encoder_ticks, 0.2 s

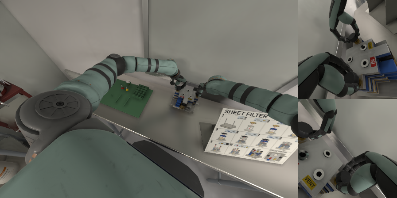R joints 84 24 -98 65 74 -49 77, 592 -12 159, 0 -1 -100, 97 26 0, 26, tips 13 21 104, 18 59 105, 3 59 105. L joints 66 43 -74 74 94 -46 9, 571 119 159, 0 1 -100, -69 73 1, 25, tips 14 -20 104, 19 -58 105, 4 -58 105. Torso joints 439. Base. Head 33 54. Camera 58 41 673, 50 32 -81, 54 -84 0
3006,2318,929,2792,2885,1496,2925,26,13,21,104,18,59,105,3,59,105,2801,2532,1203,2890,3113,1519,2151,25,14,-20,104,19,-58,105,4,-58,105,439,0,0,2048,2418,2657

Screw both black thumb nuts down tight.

3020,2257,923,2752,2902,1312,3216,11,14,35,100,17,46,102,3,54,104,2777,2474,1300,2741,3376,1370,1724,11,14,-38,100,18,-45,101,4,-52,103,439,0,0,2048,2417,2657
